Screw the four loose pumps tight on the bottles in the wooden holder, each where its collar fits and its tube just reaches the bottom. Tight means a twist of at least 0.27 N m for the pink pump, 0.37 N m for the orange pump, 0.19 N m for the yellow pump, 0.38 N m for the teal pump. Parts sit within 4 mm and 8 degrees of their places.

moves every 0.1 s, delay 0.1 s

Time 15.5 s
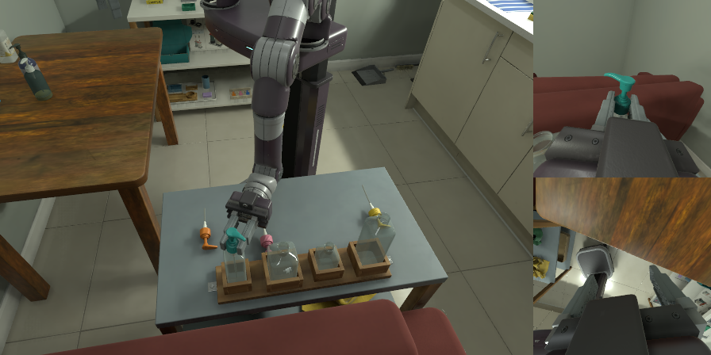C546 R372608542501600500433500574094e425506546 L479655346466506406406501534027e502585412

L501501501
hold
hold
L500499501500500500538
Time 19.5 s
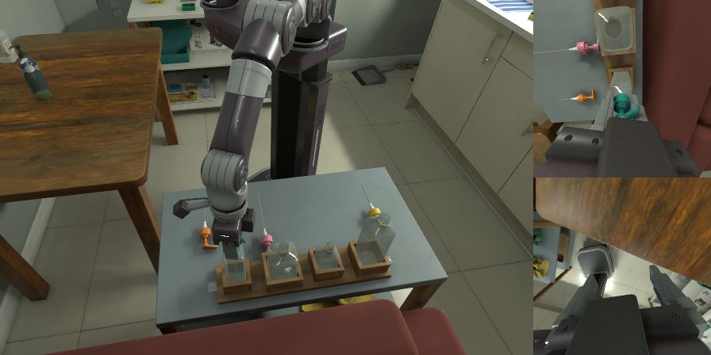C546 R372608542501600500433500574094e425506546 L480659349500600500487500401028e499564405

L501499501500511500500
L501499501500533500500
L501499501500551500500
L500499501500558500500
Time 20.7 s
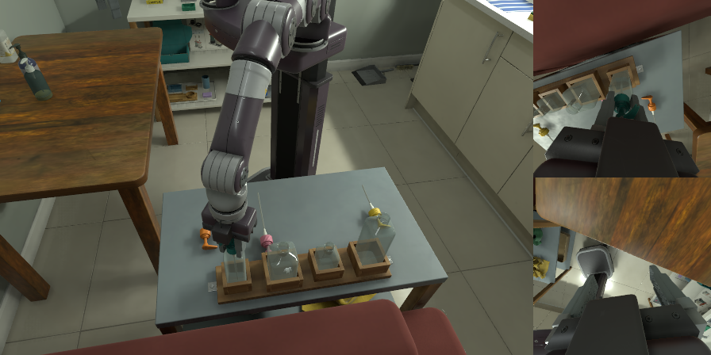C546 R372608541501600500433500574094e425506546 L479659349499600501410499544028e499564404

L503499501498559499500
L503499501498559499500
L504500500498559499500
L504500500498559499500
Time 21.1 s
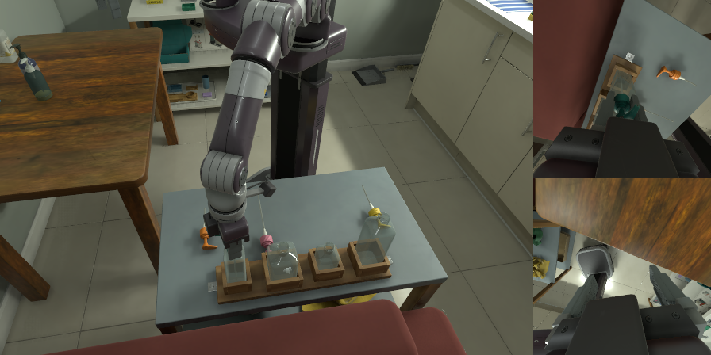C546 R372608542501600500433500574094e425506546 L479659350499600501473499596028e499565405

L504500499498559499500
L503500499498560499500
L503500499498559499500
L503500499498559499500
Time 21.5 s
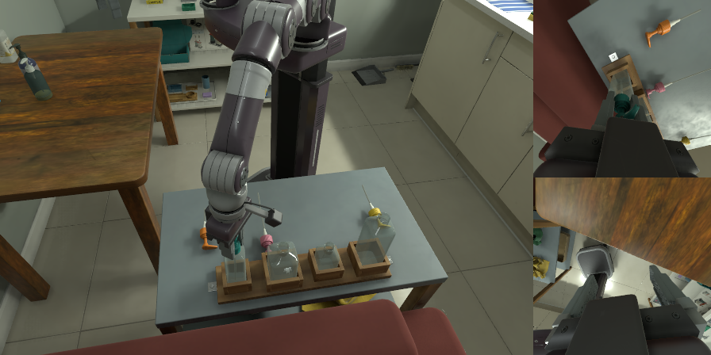C546 R372608542501600500433500574094e425506546 L480660350499600501555499584028e499565405

L502500498498559499500
L502500498498559499500
L502500498498549500500
L501500498498526500500
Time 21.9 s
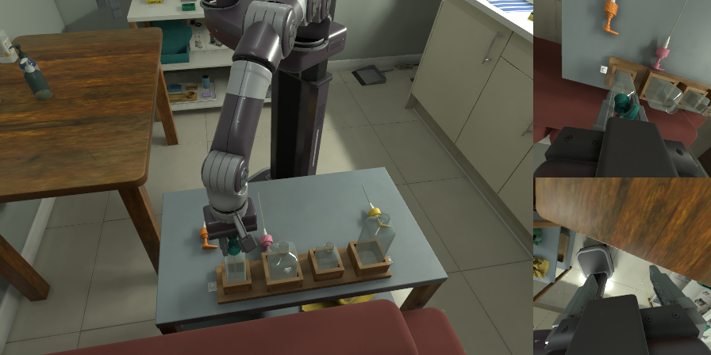C546 R372608542501600500433500574094e425506546 L480660350500600501599500514028e499565405

L501500498498508500540
L501499498498501500540
L501499499499500500540
L500499501499499500523
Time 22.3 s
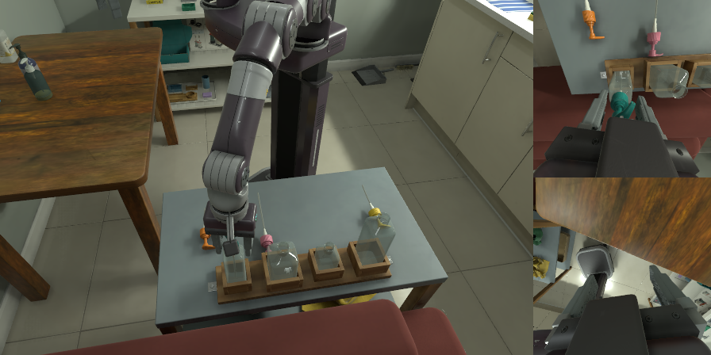C546 R372608542501600500433500574094e425506546 L480660349500600501600500491066e499565405

hold
hold
L501499501
hold
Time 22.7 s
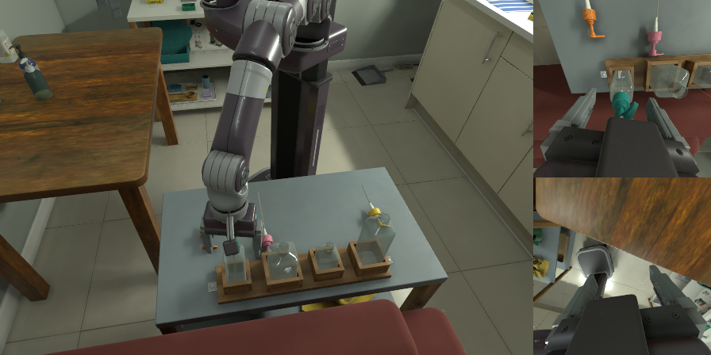C546 R372608542501600500433500574094e425506546 L480660350500600500600500491089e499565405

hold
hold
L500499501500476500500
L500499501500451500500
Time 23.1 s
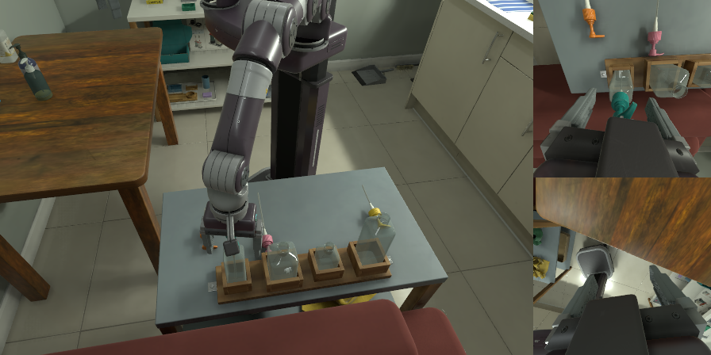C546 R372608542501600500433500574094e425506546 L480660349500600500600500491089e499565405

L501499501501439500500
L501499501500438501500
L501499501500438501500
L500499501500438501500
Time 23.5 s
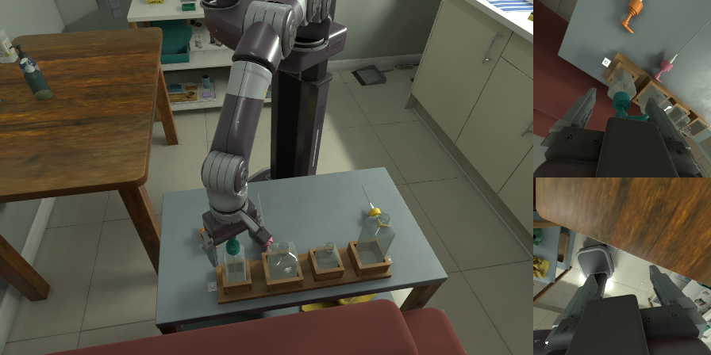C546 R372608542501600500433500574094e425506546 L480660349500600500577500564089e499565405

L500499501500438500500
L500499501500439500500
L501499501500438501500
L501498501500439501500
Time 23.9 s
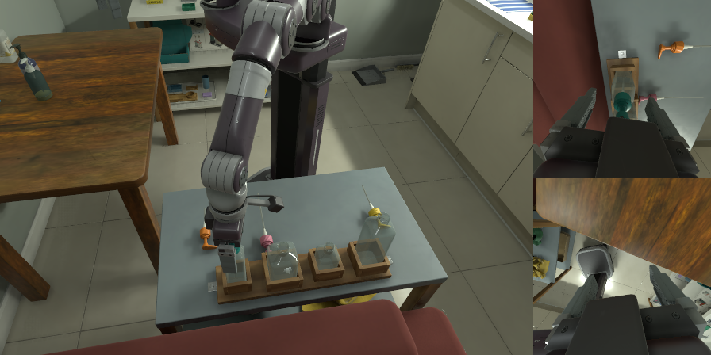C546 R372608542501600500433500574094e425506546 L480660349500600500498500600089e499565405

L501498501501438501500
L501499501501438501500
Re499501500 L501499501500438501500e499499498
L500499501500439500500
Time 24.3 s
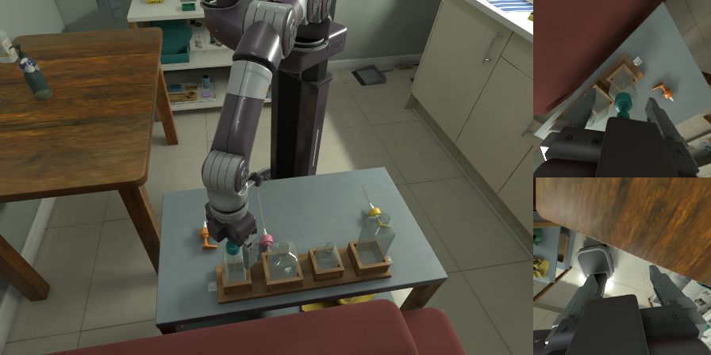C546 R372608542501600500433500574094e425506546 L480660349500600500421500561089e499565405

L500499501500439500500
L500499501500439501500
L501499501500438501500
L501499501500439501500
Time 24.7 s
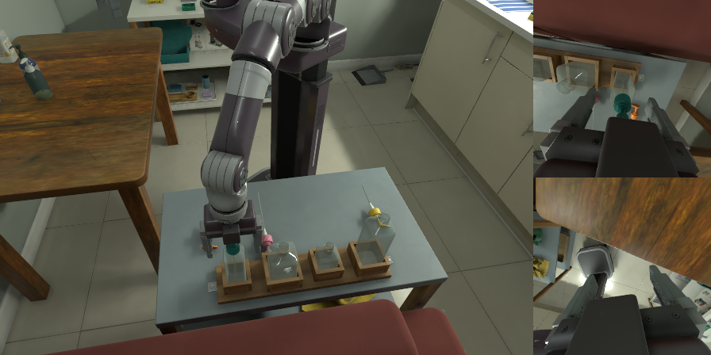C546 R372608542501600500433500574094e425506546 L480660349500600500403500477089e499565405

L501499501500438501500
L500499501500438501500
L500499501500438500500
L500499501500438500500
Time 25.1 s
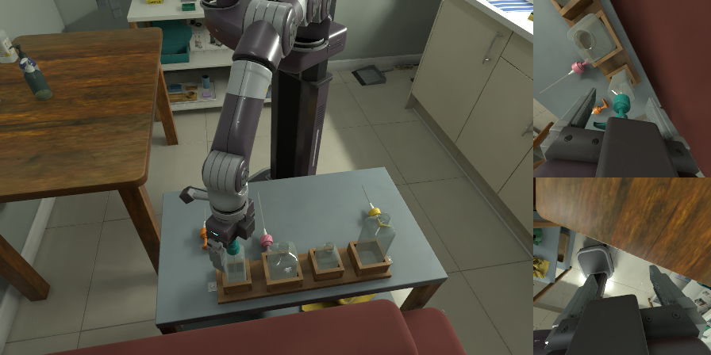C546 R372608542501600500433500574094e425506546 L480660349500600500456500410089e499565405

L501499501500438501500
L501498500500439501500
L501498500500439501500
L500499501500442500460
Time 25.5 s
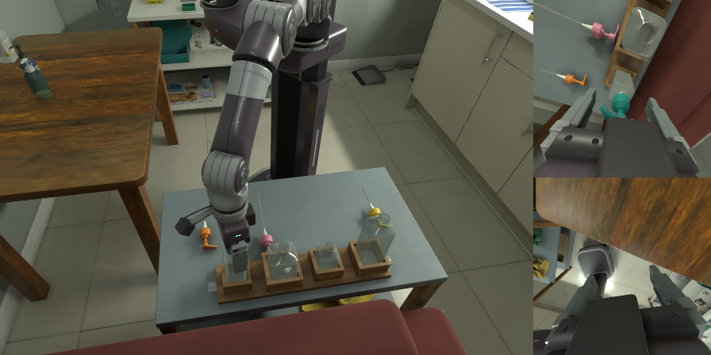C546 R372608542501600500433500574094e425506546 L480660349500600500543500410089e499565405

L500499501500462500460
L500499501500486500460
L501499501500498500460
L501499501500501500460
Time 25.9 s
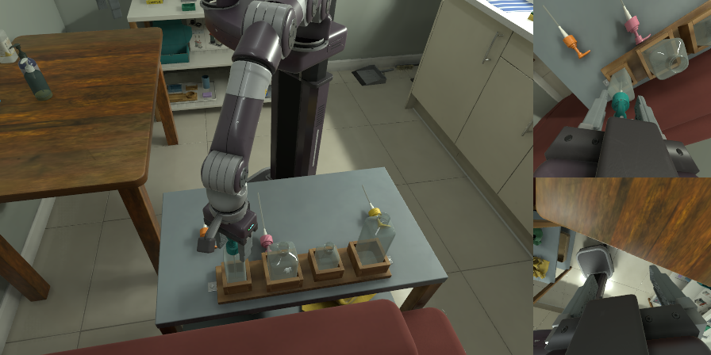C546 R372608542501600500433500574094e425506546 L480660349500600500584500446044e499565405

L501499501499501500490
L501499501499504500490
L501499501500523500490
L501499500500544500500
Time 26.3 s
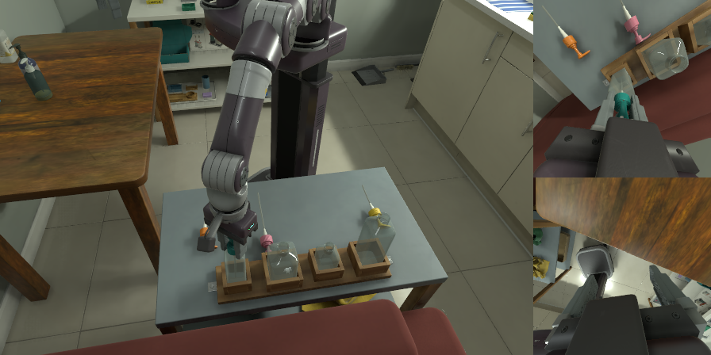C546 R372608542501600500433500574094e425506546 L480660350500600500583500444028e499565405

L501499501500556499500
L501499501500558499500
L501499501499559499500
L502499501499558499500
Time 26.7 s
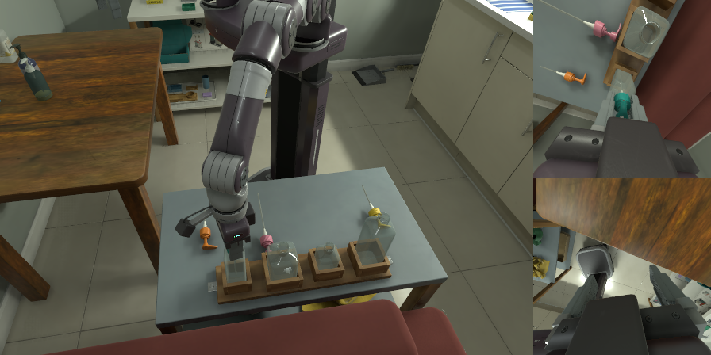C546 R372608542501600500433500574094e425506546 L480660349500600500526500403028e499565405

L502499501500558499500
L502499500500558498500
L502499500499558498500
L502499501499558499500
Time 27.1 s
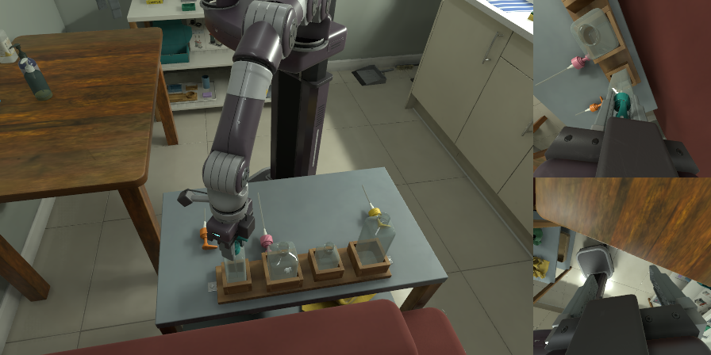C546 R372608542501600500433500574094e425506546 L480660349499600500445500416028e499565405

L502499501499558499500
L502499500499558498500
L502499500499558498500
L502499500499558498500
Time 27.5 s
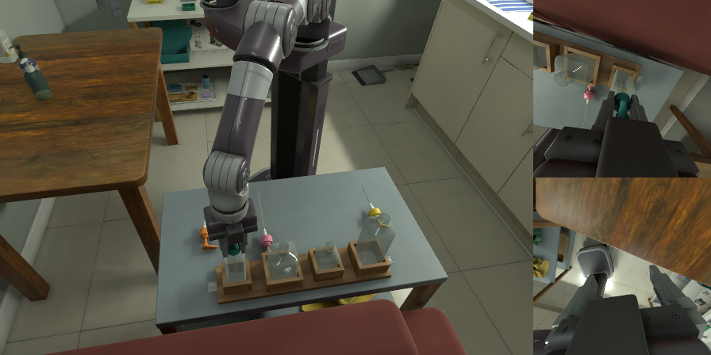C546 R372608542501600500433500574094e425506546 L480660350499600501401499484028e499565405

L502499500499558498500
L502499500498558498500
L502499500498559499500
L502499500499560499500
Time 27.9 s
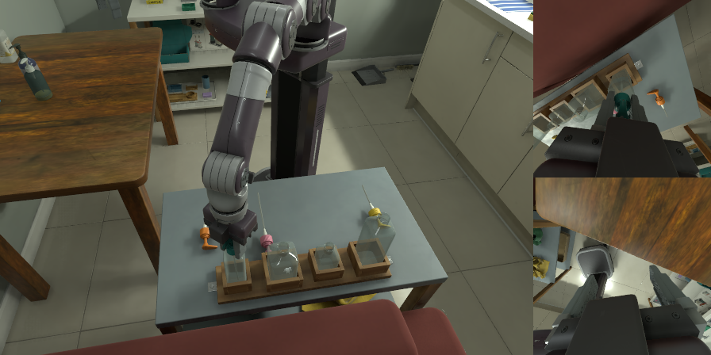C546 R372608542501600500433500574094e425506546 L480660350499600501421499562028e499565405

Re499501500 L503499500500561499500e499499498
L503499500499557499500
L503499500499537499500
L502499500499516499500
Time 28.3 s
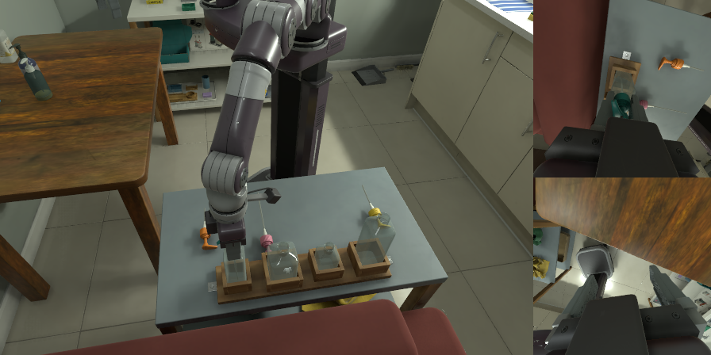C546 R372608542501600500433500574094e425506546 L480660350499600501492499600028e499565404

hold
hold
L501499500499498500500
L501499500499494500500
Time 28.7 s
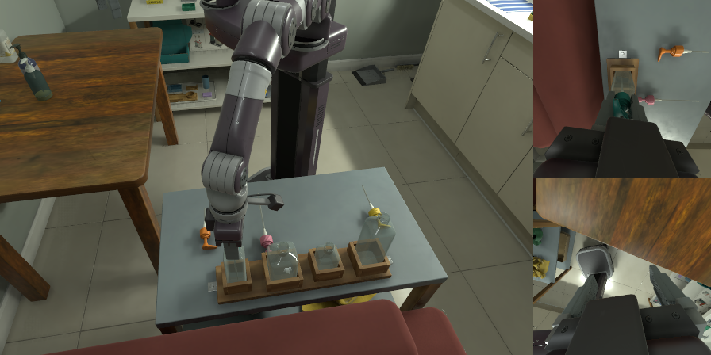C546 R372608542501600500433500574094e425506546 L480660350500600501503499600027e499565404

L501499500499492500500
L501499500500494500540
L501499500500497500540
L501500501499499500531
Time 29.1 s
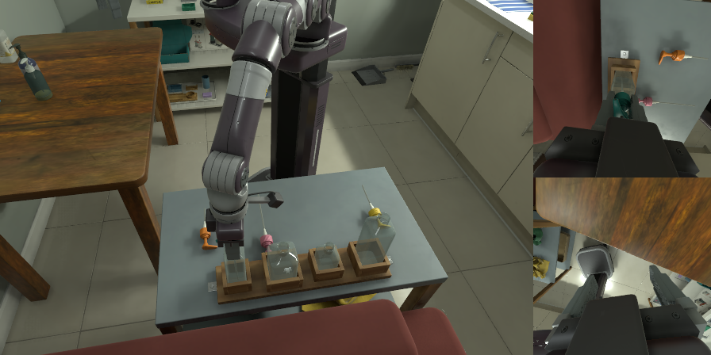C546 R372608542501600500433500574094e425506546 L480660349500600500495500600039e499565404

hold
L500498501
L500491500
L500483501
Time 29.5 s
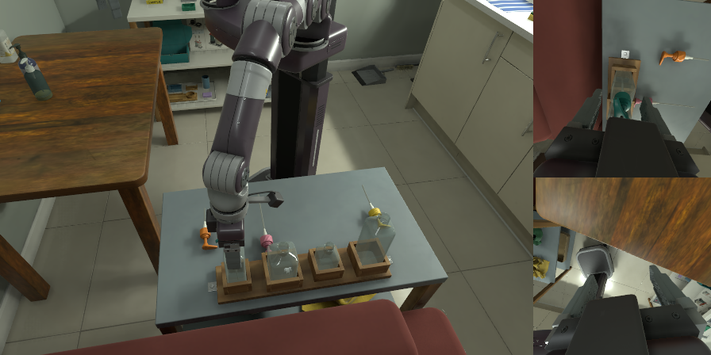C546 R372608542501600500433500574094e425506546 L480660350500600500494500600070e499564404

L500471502500496500500
L499462504501491500500
L496457508501483500500
L492458512500476500500
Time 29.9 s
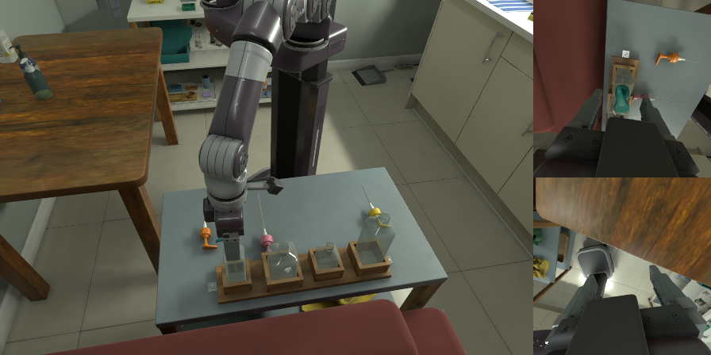C546 R372608541501600500433500574094e425506546 L480650350500600500488500599070e499556406

L488467517501471500500
L485477520502468500500
L483490523503468501500
L482501525503469501500
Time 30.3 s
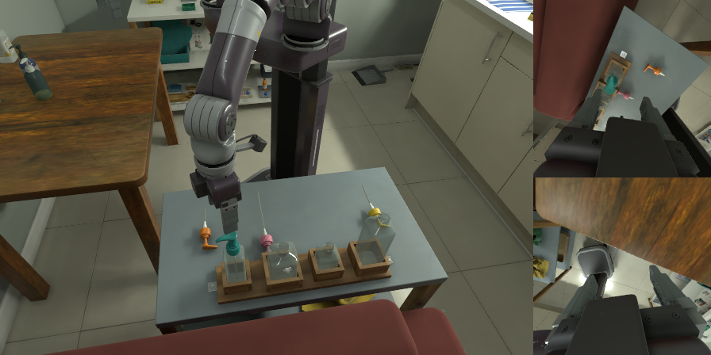C546 R372608542501600500433500574094e425506546 L475636356500600500450500587070e497544411

L482516526505470500500
L482531527506470500496
L481545526506469500500
L482554526505470499496
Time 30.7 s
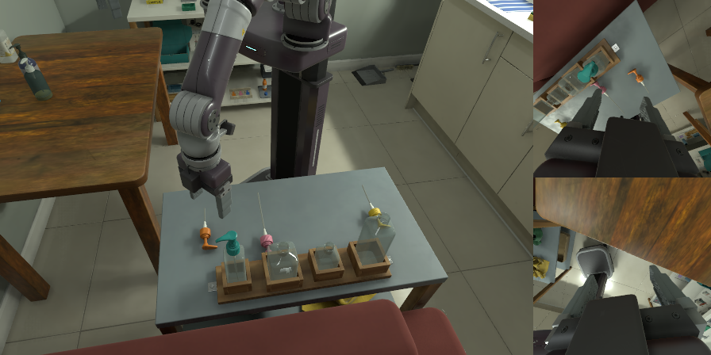C546 R372608542501600500433500574094e425506546 L467642366499600506418496557065e493544413

L482559525505470498500
L484558524505470498500
L486557521505471498500
L490551517504474498500
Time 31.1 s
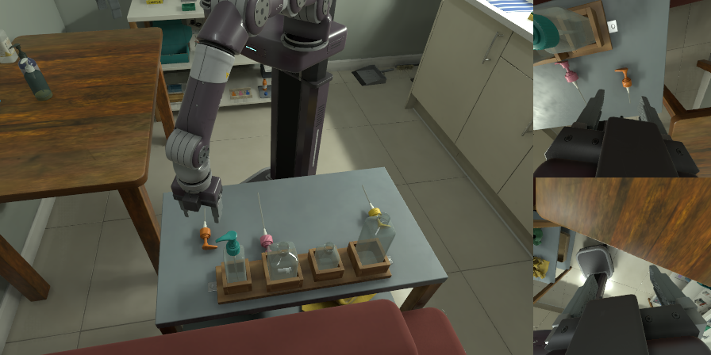C546 R372608542501600500433500574094e425506546 L460666377498599513401496516061e486560412

L493537511503481498500
L496522506501489499500
L498510502500495500500
L500505502500497500500
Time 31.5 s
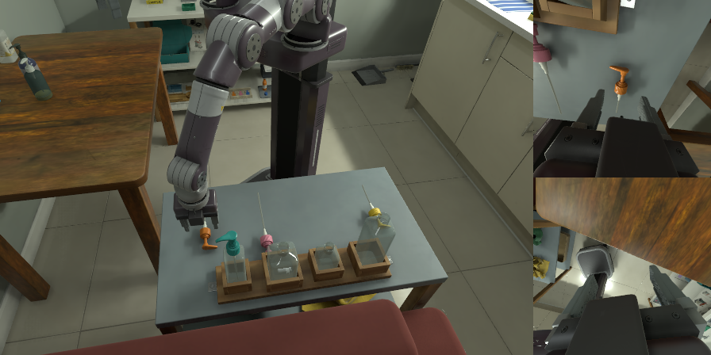C546 R372608542501600500433500574094e425506546 L456682382498598517401500488061e483574412

hold
hold
hold
L502506502
L502514503
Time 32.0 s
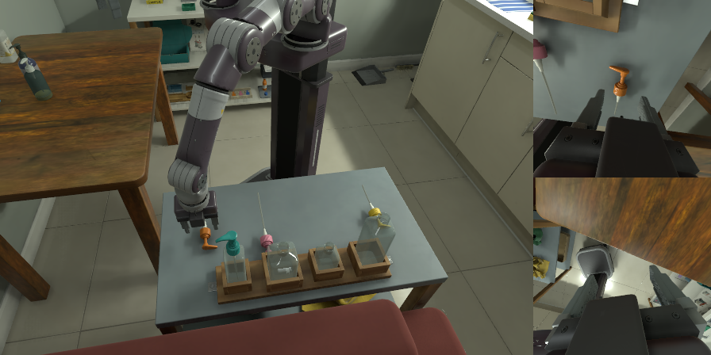C546 R372608542501600500433500574094e425506546 L456684382498598517401500485061e482576412

L503523505
L502526505
L501524505
L500518503500500501460
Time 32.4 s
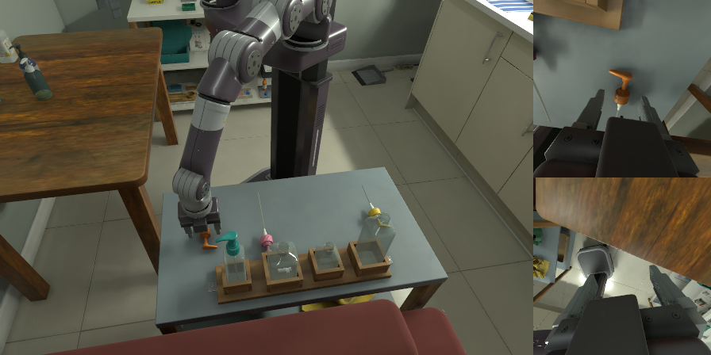C546 R372608542501600500433500574094e425506546 L457692383498598517401500485061e483583412

L501509502500500501460
L501502501499500500460
L501499501499500500468
hold
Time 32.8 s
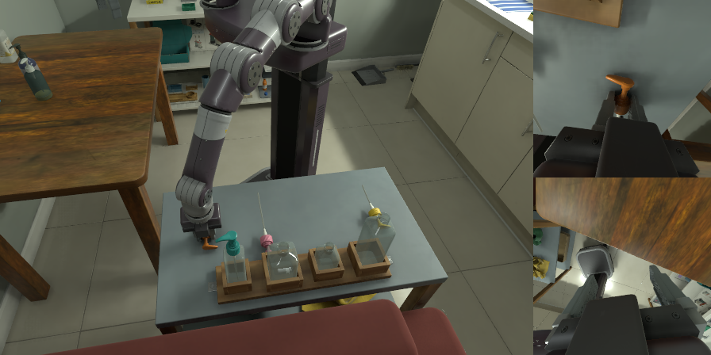C546 R372608542501600500433500574094e425506546 L457697384497598517401500485027e483588413

hold
hold
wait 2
L501498500499500499500
L503493500498500496500
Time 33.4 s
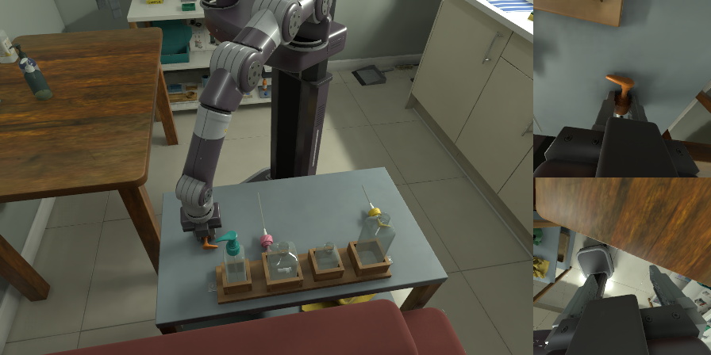C546 R372608542501600500433500574094e425506546 L457697384497599517401500485027e483588413

L506486501495500494500
L517473502492498495500
L530461502489494499500
L543454498485490505500
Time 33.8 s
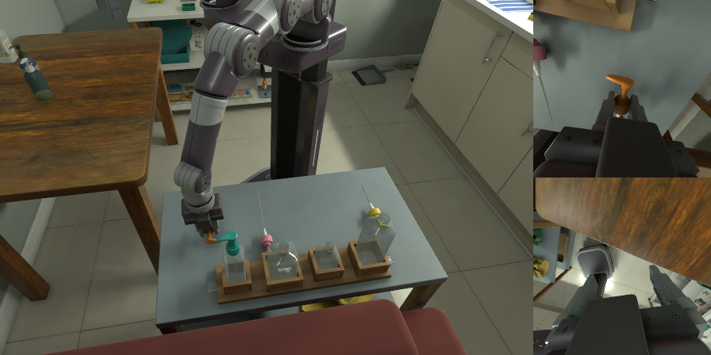C546 R372609542501600500433500574094e425506546 L461690384503600508402504483027e481579413

L551453492480488510500
L556455481475486512500
L557458473472484512500
L557459467471483511500
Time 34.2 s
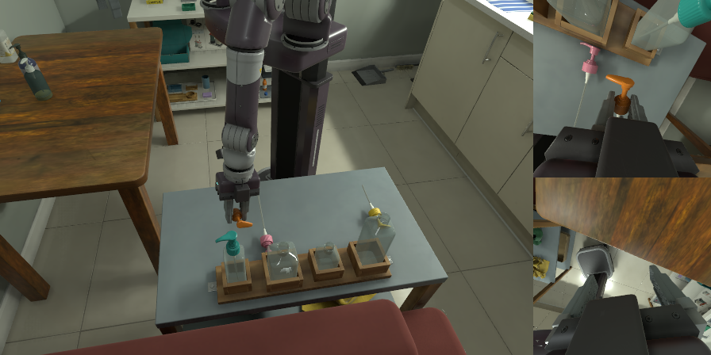C546 R372608542501600500433500574094e425506546 L481671379490597477407482467027e494552413

L559459464470483508500
L558460464469486505500
L559461465468489501500
L557466469468495493500
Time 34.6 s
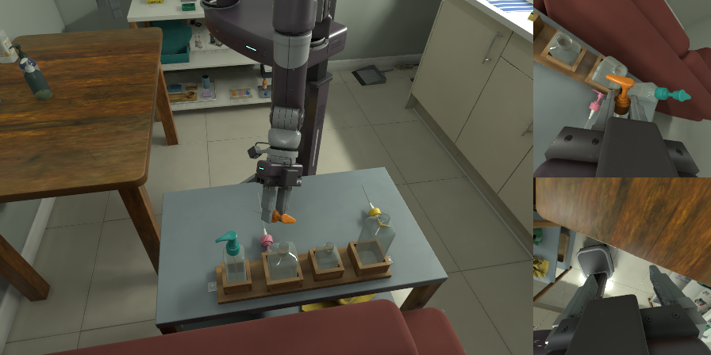C546 R372608542501600500433500574094e425506546 L504655365488577437418456463027e511543414

L551474474469501484500
L542481481473504478500
L535487488476505474500
L530491495478505472500
